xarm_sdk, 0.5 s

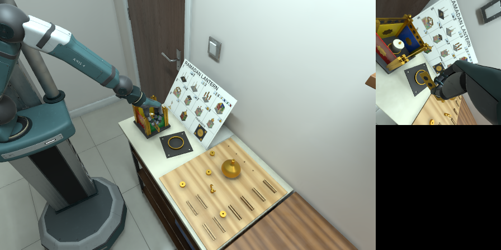R 240 513 200, 32 -7 -94, -12 99 -12, 0, tips 15 39 124, 24 54 125, 6 52 125. Base. Camera 905 258 943, -57 37 -73, 52 85 3
arm.set_servo_cartesian([239.8, 513.1, 199.6, -172.9, 17.9, -170.8])
arm.set_gripper_position(0)
arm.move_thumb(15.4, 39.3, 124.4)
arm.move_index(23.6, 53.5, 125.3)
arm.move_middle(6.1, 52.1, 125.2)
base.move(0.0, 0.0, 0.0)

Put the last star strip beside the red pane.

arm.set_servo_cartesian([240.8, 512.9, 199.5, -172.9, 17.9, -170.8])
arm.move_thumb(16.5, 49.3, 120.7)
arm.move_index(22.5, 48.7, 123.5)
arm.move_middle(5.6, 46.4, 122.4)
base.move(-83.5, 0.6, -0.9)
